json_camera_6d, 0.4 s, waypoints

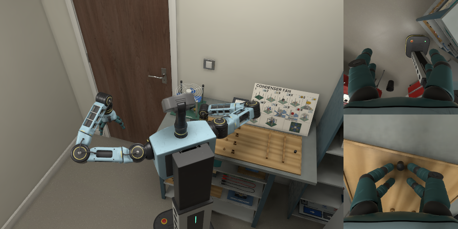R 219 133 1936, 4 73 68, 12 -68 72, 26, tips 18 -21 131, 19 21 131, -19 21 131, -19 -21 131. L -350 80 1601, 4 73 68, 94 -26 23, 112, tips 19 66 131, 19 -66 131, -19 -66 131, -19 66 131. Base. Camera 1457, -4 -73 -69
{"right": {"position": [0.219, 0.133, 1.936], "rotation": [-0.992, -0.056, 0.114, 0.122, -0.683, 0.720], "gripper": 0.026, "thumb": [0.018, -0.021, 0.131], "index": [0.019, 0.021, 0.131], "middle": [-0.019, 0.021, 0.131], "ring": [-0.019, -0.021, 0.131]}, "left": {"position": [-0.350, 0.080, 1.601], "rotation": [-0.345, -0.634, 0.692, 0.938, -0.261, 0.229], "gripper": 0.112, "thumb": [0.019, 0.066, 0.131], "index": [0.019, -0.066, 0.131], "middle": [-0.019, -0.066, 0.131], "ring": [-0.019, 0.066, 0.131]}, "base": [0.000, 0.000, 0.000]}

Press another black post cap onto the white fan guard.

{"right": {"position": [0.219, 0.133, 1.936], "rotation": [-0.990, -0.067, 0.121, 0.133, -0.685, 0.716], "gripper": 0.017, "thumb": [0.018, -0.017, 0.131], "index": [0.019, 0.016, 0.131], "middle": [-0.019, 0.016, 0.131], "ring": [-0.019, -0.016, 0.131]}, "left": {"position": [-0.349, 0.080, 1.601], "rotation": [-0.345, -0.635, 0.692, 0.938, -0.260, 0.229], "gripper": 0.112, "thumb": [0.019, 0.066, 0.131], "index": [0.019, -0.066, 0.131], "middle": [-0.019, -0.066, 0.131], "ring": [-0.019, 0.066, 0.131]}, "base": [0.000, 0.000, 0.000]}
